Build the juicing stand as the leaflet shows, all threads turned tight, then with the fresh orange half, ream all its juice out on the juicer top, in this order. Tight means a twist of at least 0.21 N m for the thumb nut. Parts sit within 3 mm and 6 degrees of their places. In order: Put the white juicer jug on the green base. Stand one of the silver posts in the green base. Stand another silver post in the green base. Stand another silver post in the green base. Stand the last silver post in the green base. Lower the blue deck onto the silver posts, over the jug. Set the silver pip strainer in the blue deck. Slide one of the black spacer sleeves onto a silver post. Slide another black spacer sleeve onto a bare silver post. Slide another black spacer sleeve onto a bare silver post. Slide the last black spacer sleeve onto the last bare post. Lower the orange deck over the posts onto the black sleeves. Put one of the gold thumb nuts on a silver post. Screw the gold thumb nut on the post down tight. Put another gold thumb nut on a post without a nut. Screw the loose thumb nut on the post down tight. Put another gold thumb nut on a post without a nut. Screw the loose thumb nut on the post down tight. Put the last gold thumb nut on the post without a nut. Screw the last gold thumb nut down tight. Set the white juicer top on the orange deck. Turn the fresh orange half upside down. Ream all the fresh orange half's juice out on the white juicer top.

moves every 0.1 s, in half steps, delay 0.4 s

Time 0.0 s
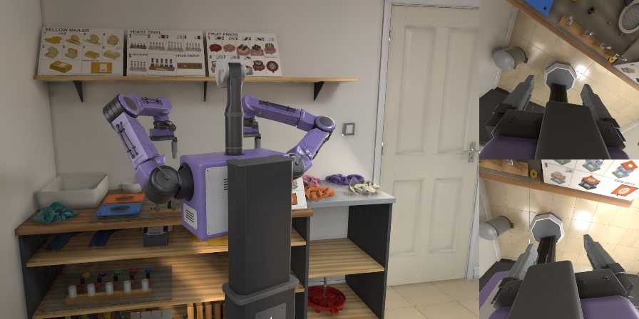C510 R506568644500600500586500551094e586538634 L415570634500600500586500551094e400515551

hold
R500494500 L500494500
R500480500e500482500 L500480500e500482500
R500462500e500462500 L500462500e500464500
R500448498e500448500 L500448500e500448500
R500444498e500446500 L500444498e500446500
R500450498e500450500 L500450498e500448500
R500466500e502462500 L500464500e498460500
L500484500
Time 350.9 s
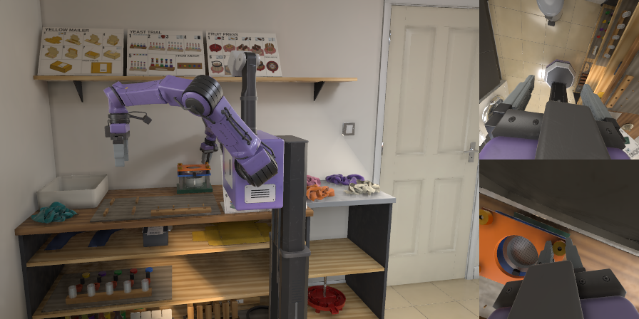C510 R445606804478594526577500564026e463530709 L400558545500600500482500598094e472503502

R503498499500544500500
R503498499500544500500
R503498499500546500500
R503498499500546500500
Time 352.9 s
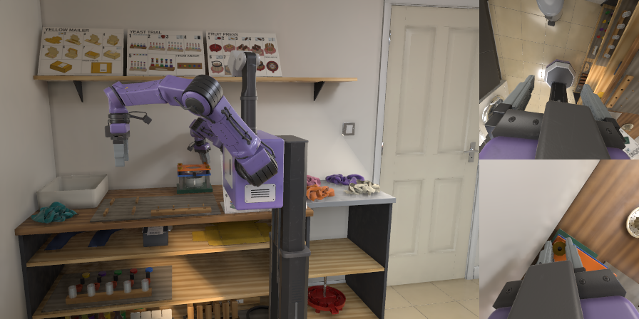C510 R446606804520594528581500441026e450543707 L400558545500600500482500598094e472502502

R498498499500470500500
R498498499500458500500e487480484
R500500500500456500500
R499500502500454500500
R499500502500454500500
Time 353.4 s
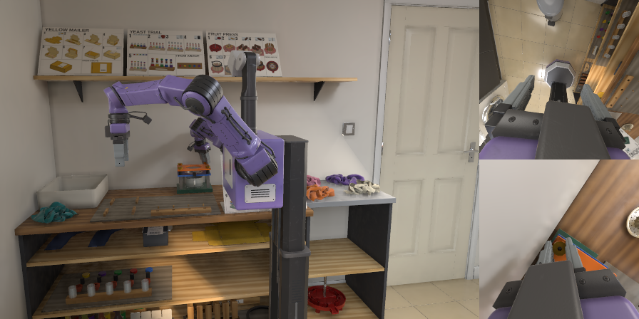C510 R446606804520594528581500442026e450542707 L400558545500600500482500598094e472502502

R498498499500454500500
R498498499500456500500
R498498499500456500500
R498500499500456500500
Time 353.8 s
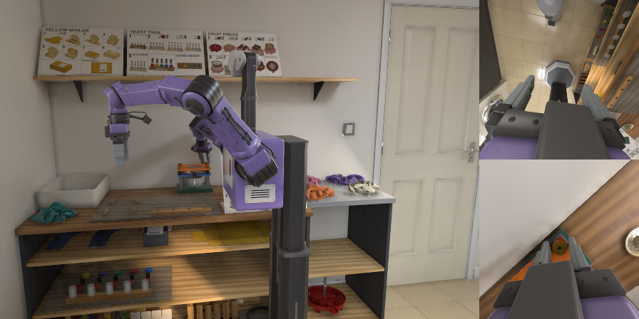C510 R446606804513594532593500463037e449539704 L400558545500600500482500598094e472503502

R500500500500454500500
R500500500500454500500
R498500499500454500500
R498500499500456500500
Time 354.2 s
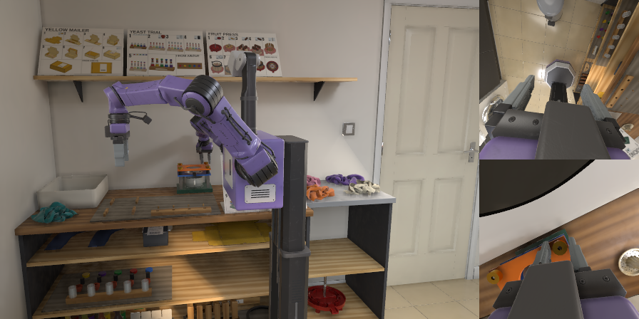C510 R445606804502594534600500494037e450534704 L400558545500600500482500598094e472503502

R498500499500456500500
R498500499500456500500e521496511
R498500499500454500500
R499500497500454500500
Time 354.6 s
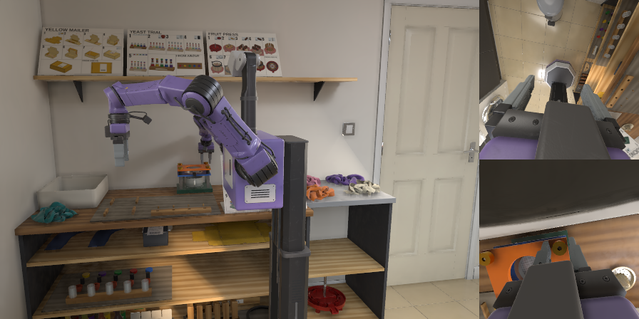C510 R445606804493594533598500522037e454531705 L400558545500600500482500598094e472503502

R499500497500456500500
R498498499500456500500
R500500500500456500500
R500500500500458500500
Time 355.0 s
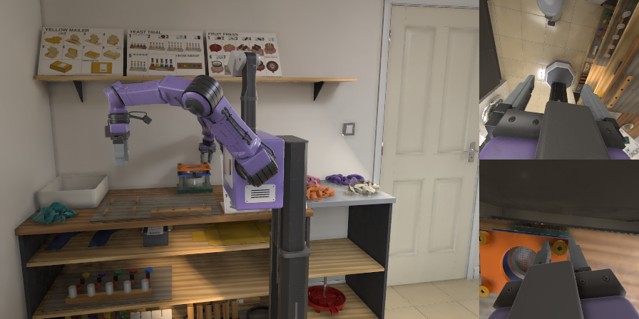C510 R445606804484594530588499548037e458530707 L400558545500600500482500598094e472503502

R501500498500470500500
R501500498500488500483
R500498500500512500500
R500498500500530500500
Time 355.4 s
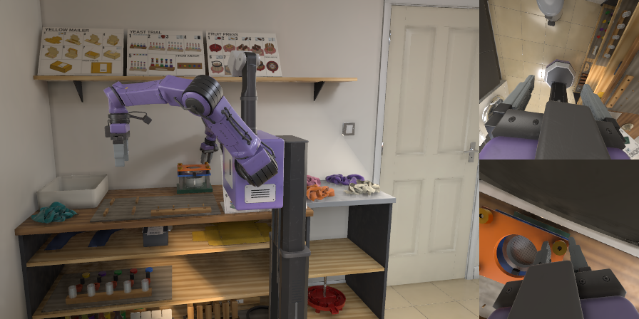C510 R444606804476594525571499570037e463530710 L400558545500600500482500598094e472503502

R500498500500542500500
R500498500500544500500
R502498501499546502500
R502498501499544502500
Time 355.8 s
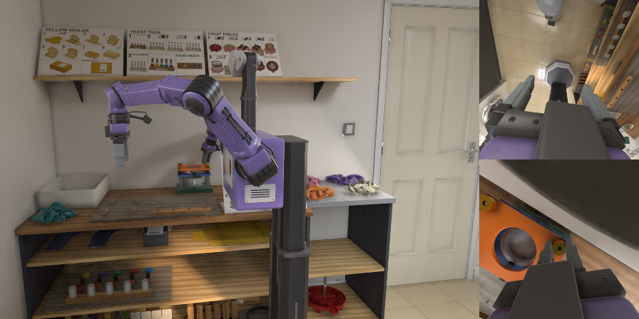C510 R444606804474594522563499577026e465531711 L400558545500600500482500598094e472503502

R502498501500546500500
R502498501500544500500
R502498501500546500500
R503498499500544500500e469512487
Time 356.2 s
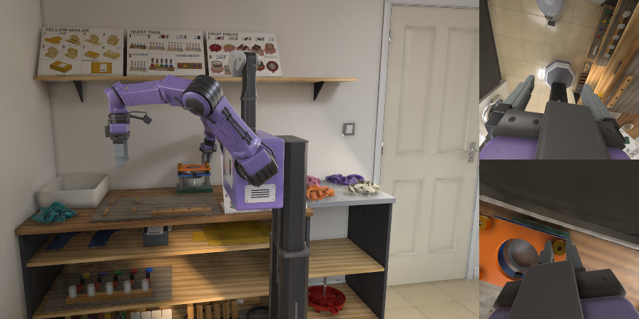C510 R445606804481594528581499558026e461530709 L400558545500600500482500598094e472503502

R503498499500546500500
R501498498500544500500
R501498498500546500500
R503498499502544501500
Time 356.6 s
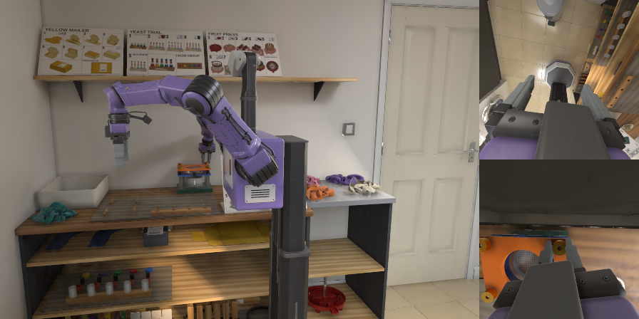C510 R445606804489594532594499534026e456530706 L400558545500600500482500598094e472503502

R503498499502544501500
R503498499500544500500
R503498499500546500500
R503498499500546500500
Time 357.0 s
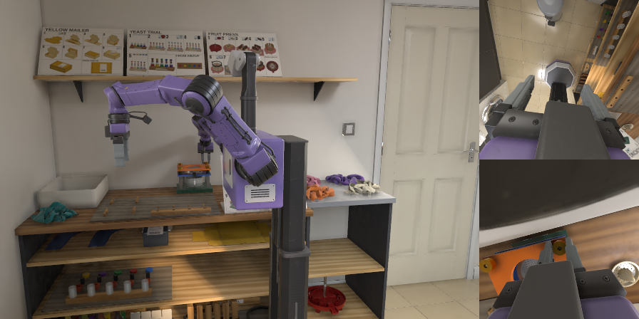C510 R445606804497594534600499510026e452533704 L400558545500600500482500598094e472502502

R503498499500546500500
R501498498502544501500
R501498498502544501500
R501498498502542501500
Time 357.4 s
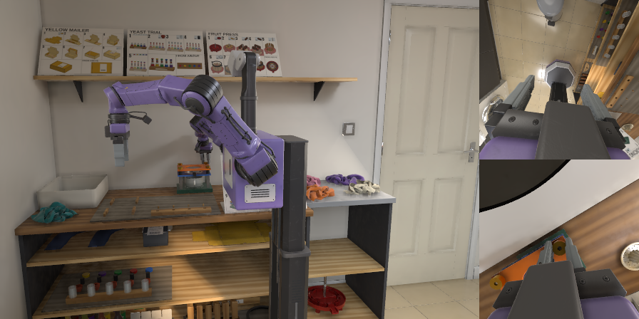C510 R446606804507594533598499482026e449536704 L400558545500600500482500598094e472502502

R501498498500530500500
hold
R500498500
hold
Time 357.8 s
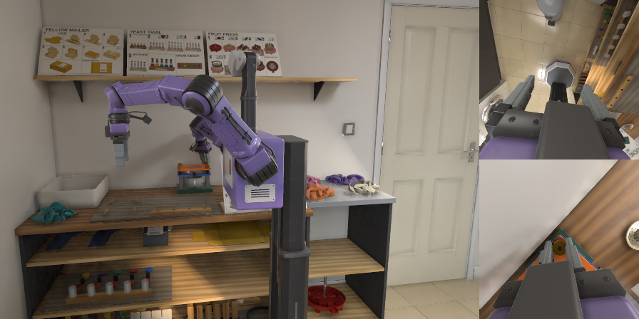C510 R446606804517594530588499453026e449541706 L400558545500600500482500598094e472502502

hold
R500498500500484500511
R498498499500470500500
R500498500500458500500
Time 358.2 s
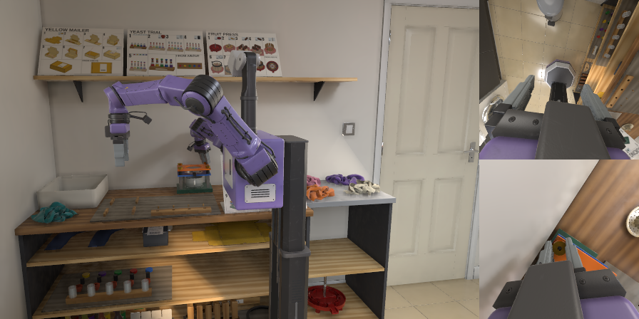C510 R446606804520594527581499441026e450543707 L400558545500600500482500598094e472502502

R500500500500456500500e492478484
R500500500500454500500
R500500500500454500500
R497498501500454500500
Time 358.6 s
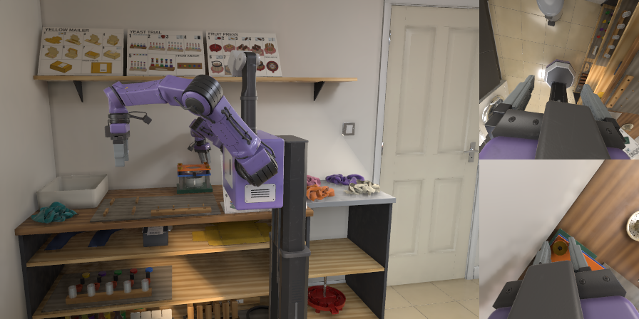C510 R446606804519594528584499445037e450542706 L400558545500600500482500598094e472502502

R497500501500456500500
R498500499500456500500
R498500499500456500500
R498498499500454500500
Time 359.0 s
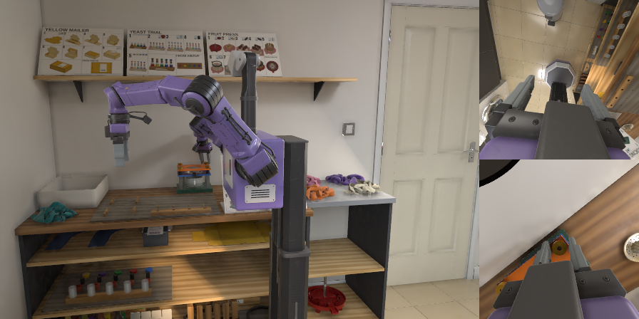C510 R446606804509594533596499474037e449537704 L400558545500600500482500598094e472503502

R500500500500454500500
R500500500500454500500
R498500499500456500500
R498500499500456500500e520492508
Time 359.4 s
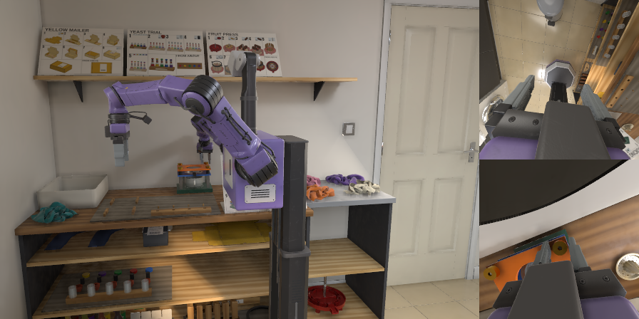C510 R445606804500594534600499501037e451533704 L400558545500600500482500598094e472503502

R498500499500456500500
R499500497500456500500
R499500497499454502500
R499500497499454502500
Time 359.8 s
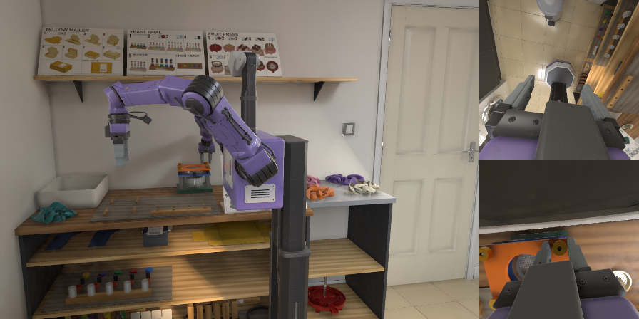C510 R445606804491594533596499529037e456531706 L400558545500600500482500598094e472503502

R498498499500454500500
R498500499500456500500
R498498499500458500500
R499500497500472500500
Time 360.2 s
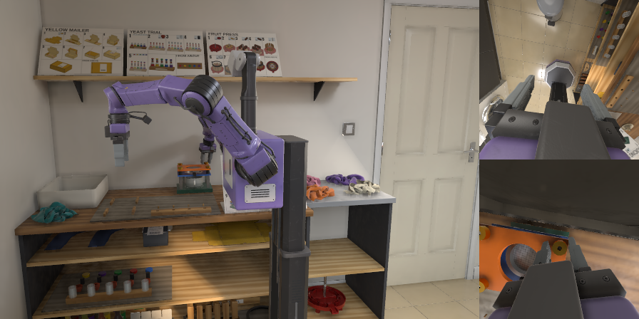C510 R445606804482594529584499554037e460530708 L400558545500600500482500598094e472502502

R501500498500488500483
R502500501500512500500
R502500501500530500500
R502500501500542500500
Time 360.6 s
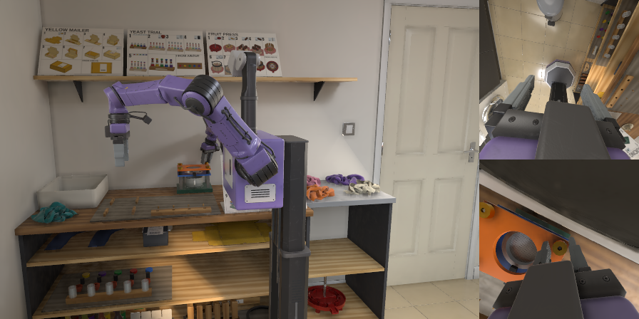C510 R444606804475594523566500575037e465531711 L400558545500600500482500598094e472502502

R502500501500544500500
R502500501500546500500
R502500501500546500500e466500482
R502500501500546500500
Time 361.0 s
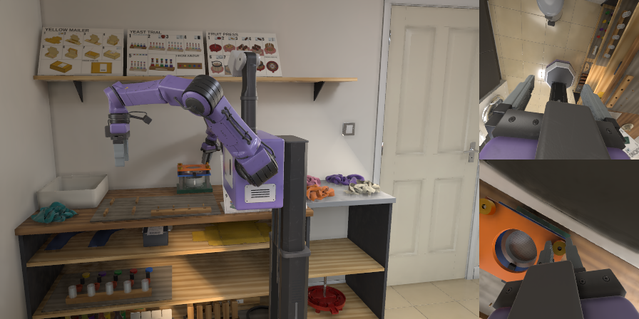C510 R444606804475594523567500574026e465531711 L400558545500600500482500598094e472502502

R502500501500544500500
R502500501500544500500
R503498499500544500500
R503498499500546500500
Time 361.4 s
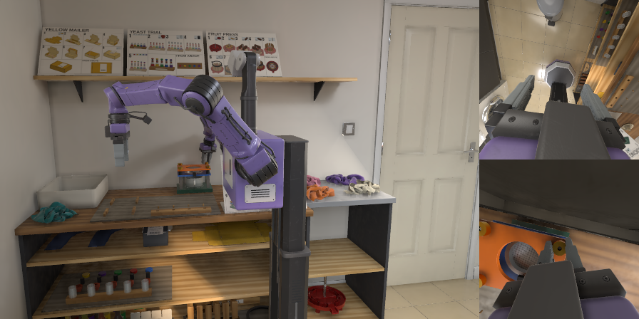C510 R445606804481594529583500555026e460530708 L400558545500600500482500598094e472502502

R503498499500546500500
R503498499500546500500
R503498499500544500500
R503498499500544500500
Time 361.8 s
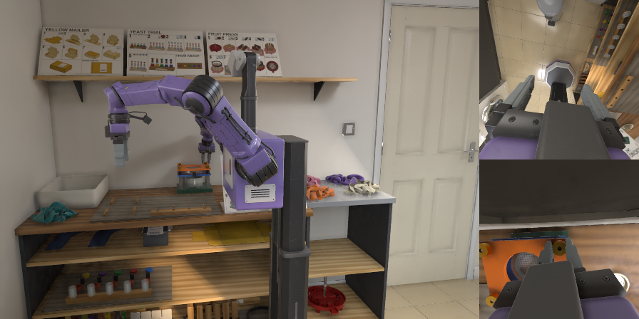C510 R445606804491594533596500527026e455531706 L400558545500600500482500598094e472502502

R501498498500544500500
R501498498500544500500
R501498498500546500500
R503498499500546500500
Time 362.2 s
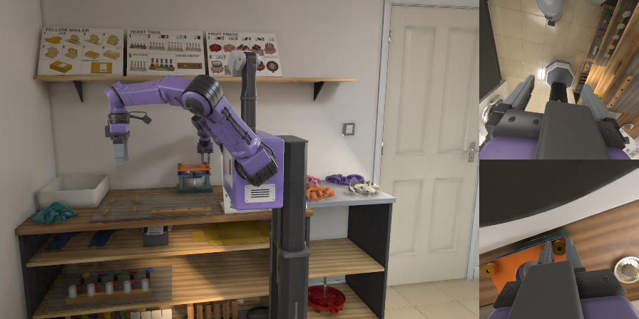C510 R445606804501594534600500499026e451533704 L400558545500600500482500598094e472502502

R503498499500546500500
R501498498501544498500
R501498498503542499500
R501498498503528499500
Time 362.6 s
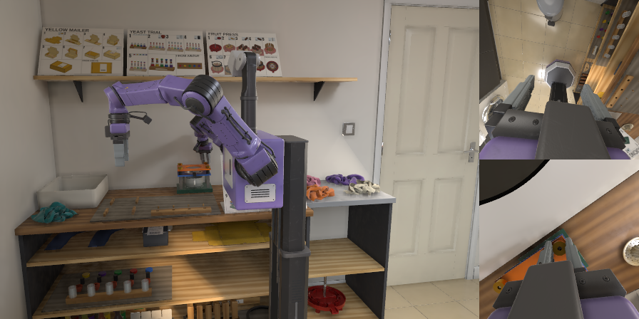C510 R446606804510594532596500472026e449537705 L400558545500600500482500598094e472502502

R501498498502514501500
hold
hold
R500498500500486500511
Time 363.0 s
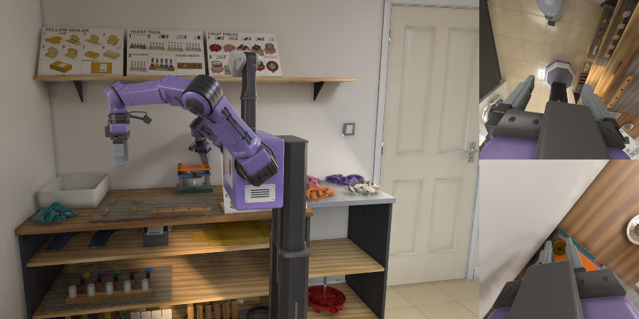C510 R446606804519594529585499447026e450542706 L400558545500600500482500598094e472502502

R498498499500470500500e487488488
R497498501499458502500
R497500501499454502500
R499500502500454500500
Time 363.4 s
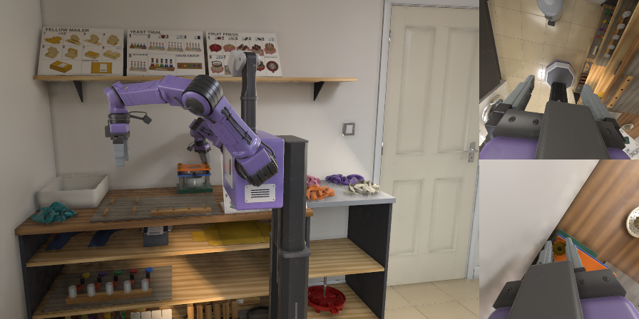C510 R446606804521594528581499442026e450543707 L400558545500600500482500598094e472502502

R500500500500454500500
R498500499500456500500
R498498499500456500500
R498500499500456500500
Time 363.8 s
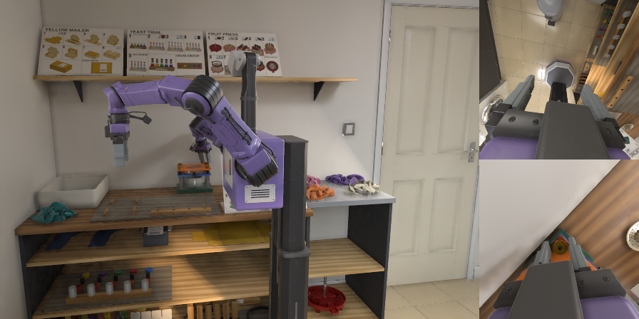C510 R446606804515594531590500457037e449540705 L400558545500600500482500598094e472503502

R500500500500454500500
R498500499500454500500
R500500500500454500500
R498500499500456500500
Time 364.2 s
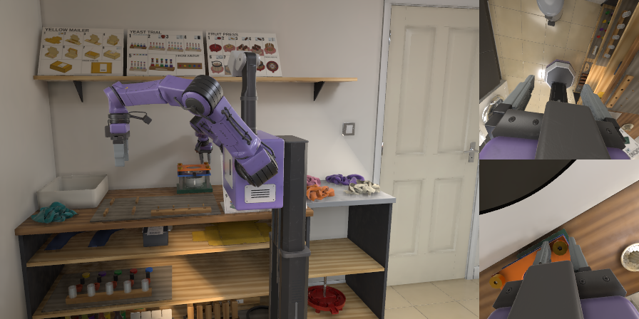C510 R445606804506594533599500484037e450535704 L400558545500600500482500598094e472503502

R498500499500456500500
R498500499500456500500
R498498499500454500500e521496511
R498498499500454500500
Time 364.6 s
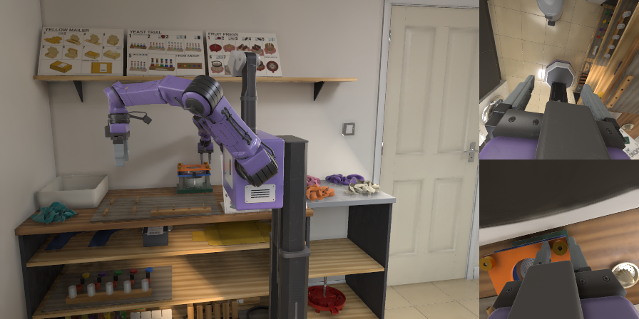C510 R445606804495594534599500515037e453532705 L400558545500600500482500598094e472503502

R501500498500456500500
R499500497500456500500
R498500499500456500500
R498500499500454500500
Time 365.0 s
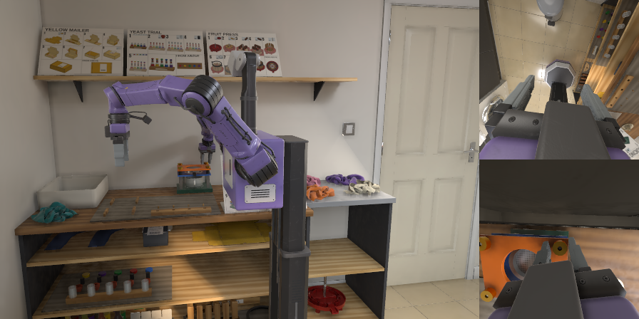C510 R445606804487594531592500538037e458530707 L400558545500600500482500598094e472503502

R498500499500458500500
R501500498500470500500
R501500498500488500483
R500498500499512502500
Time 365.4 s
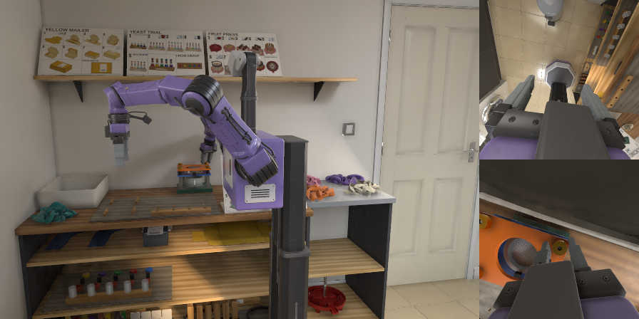C510 R444606804478594526576499565037e462530709 L400558545500600500482500598094e472503502

R500498500500530500500
R502498501500542500500
R502498501500544500500
R502498501500546500500
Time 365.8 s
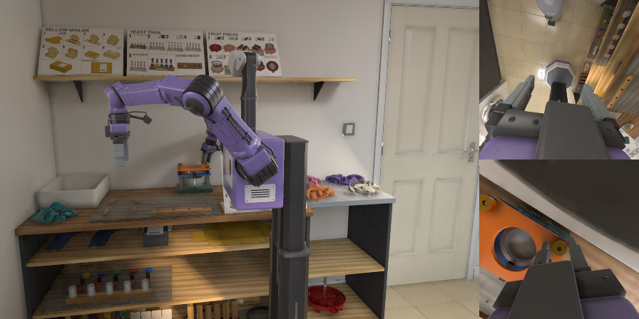C510 R444606804474594521562499579036e466532711 L400558545500600500482500598094e472503502

R502498501502546501500
R502498501502546501500
R502498501500544500500
R502498501500544500500
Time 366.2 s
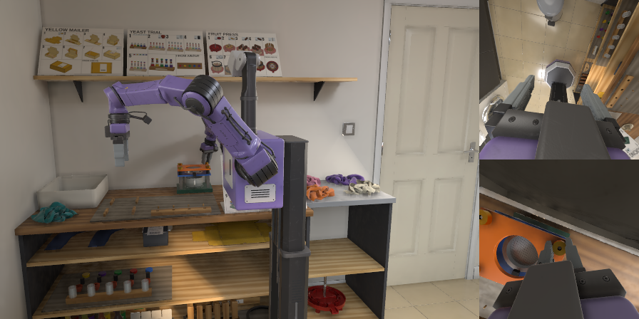C510 R445606804479594526577500564026e462530709 L400558545500600500482500598094e472503502

R502498501500544500500
R503498499500546500500
R503498499500546500500
R503498499500546500500
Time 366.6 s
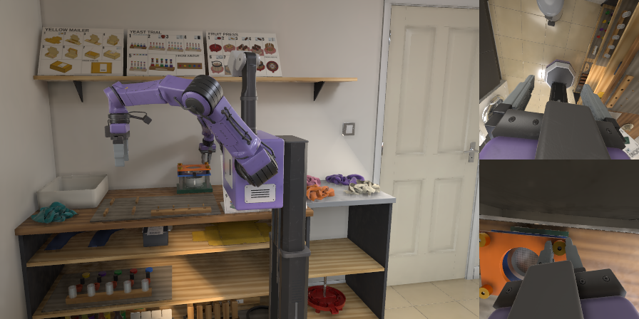C510 R445606804487594532592499540026e457530707 L400558545500600500482500598094e472503502

R503498499500544500500e477524493
R503498499500544500500
R501498498500544500500
R503498499502546501500
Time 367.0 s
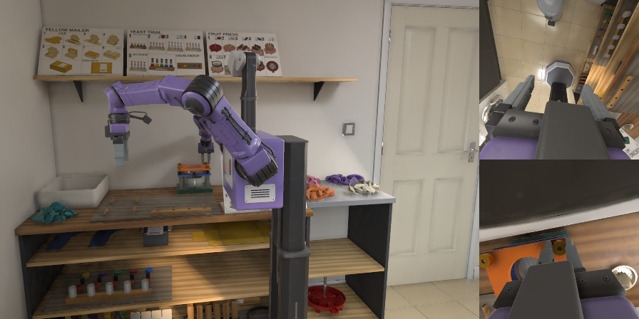C510 R445606804495594534599500517026e453532705 L400558545500600500482500598094e472503502

R503498499502546501500
R503498499502544501500
R501498498500544500500
R501498498500544500500
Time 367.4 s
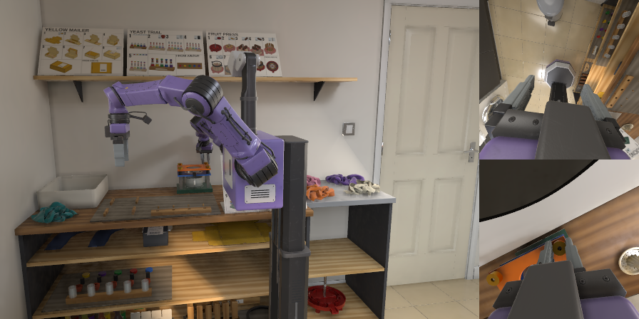C510 R446606804505594533599500485026e450536704 L400558545500600500482500598094e472503502

R501498498500542500500
R501498498502530501500
hold
hold
